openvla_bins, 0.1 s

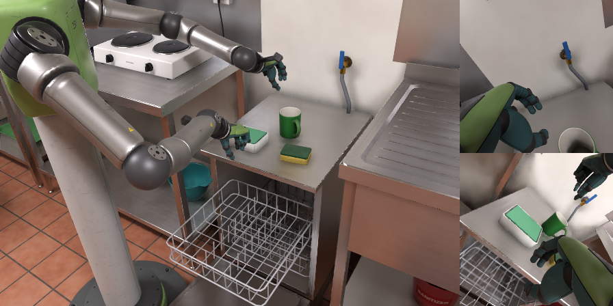R 19 -6 1298, 21 76 61, 50 -62 60, 34, tips 15 22 125, 24 71 125, 6 71 125, -10 41 66, -21 39 60. L 178 -252 1419, 42 63 65, -36 77 -52, 35, tips 15 -22 124, 23 -71 125, 6 -72 125, -10 -41 64, -22 -40 58. Camera 1361, -7 -83 -56

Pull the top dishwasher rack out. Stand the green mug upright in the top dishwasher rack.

140 116 134 131 129 125 91 128 128 128 128 128 128 128 128 128 128 128 128 128 128 128 125 116 132 121 129 132 93 128 128 128 128 128 128 128 128 128 128 129 129 128 128 128
